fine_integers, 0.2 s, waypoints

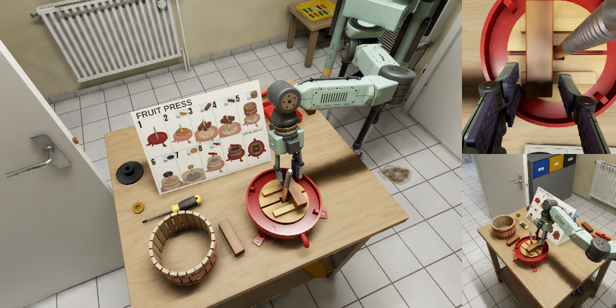R 855 98 145, 17 30 -94, 88 -48 1, 43. Base. Camera 1299 290 857, -44 -42 -80, -65 76 -4
85493,9763,14496,-25199,-15004,-4531,4337,0,0,0

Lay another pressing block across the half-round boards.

83691,8520,16614,-26130,-13625,-4697,6251,2,-13,0
